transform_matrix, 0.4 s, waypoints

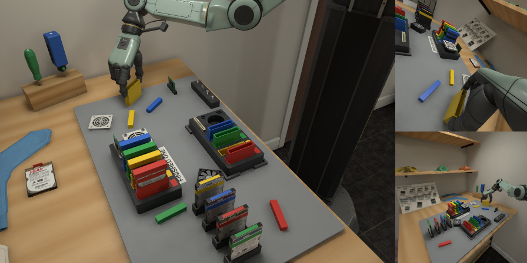R 487 -515 70, 0 0 -100, 96 29 0, 49, tips 20 10 149, 20 103 150, 8 52 89, -13 49 80. Base. Camera 1049 238 649, -58 -48 -65, -64 77 0
matrix: -0.295 0.956 0.001 0.487 0.956 0.295 -0.004 -0.515 -0.004 0.000 -1.000 0.070; gripper: 0.049; thumb: 0.020 0.010 0.149; index: 0.020 0.103 0.150; middle: 0.008 0.052 0.089; ring: -0.013 0.049 0.080
base: 0.000 0.000 0.000

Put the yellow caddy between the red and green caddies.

matrix: -0.238 0.971 -0.005 0.489 0.971 0.238 -0.010 -0.480 -0.009 -0.008 -1.000 0.098; gripper: 0.031; thumb: 0.021 0.032 0.147; index: 0.021 0.083 0.149; middle: 0.008 0.052 0.083; ring: -0.013 0.049 0.074
